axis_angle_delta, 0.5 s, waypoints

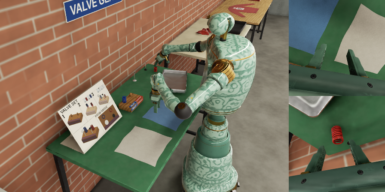R 503 -607 78, 41 -28 -87, 57 82 0, 55. L 411 210 166, -1 0 -100, 17 99 0, 48. Base. Camera 266 1584 1151, 14 -83 -54, -99 -16 0

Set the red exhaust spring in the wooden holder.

right position: 1.8 -0.8 -4.2; rotation: -0.53 -0.54 0.65 0.2
left position: 0.0 0.0 0.0
base: 0.0 0.0 0.0
